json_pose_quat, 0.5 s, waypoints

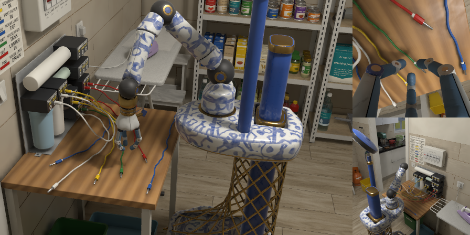R 385 259 96, 4 -1 -100, -50 87 -3, 24, tips 0 -20 147, 17 10 147, -18 10 146. Base. Camera -39 1747 1075, 14 -87 -48, -98 -18 4
{"arm": {"position": [0.385, 0.259, 0.096], "rotation": [0.016, -0.259, 0.966, -0.009], "gripper": 0.024, "thumb": [0.000, -0.020, 0.147], "index": [0.017, 0.010, 0.147], "middle": [-0.018, 0.010, 0.146]}, "base": [0.000, 0.000, 0.000]}

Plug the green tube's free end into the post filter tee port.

{"arm": {"position": [0.380, 0.281, 0.076], "rotation": [0.002, -0.272, 0.962, -0.008], "gripper": 0.025, "thumb": [0.000, -0.021, 0.147], "index": [0.018, 0.011, 0.146]}}
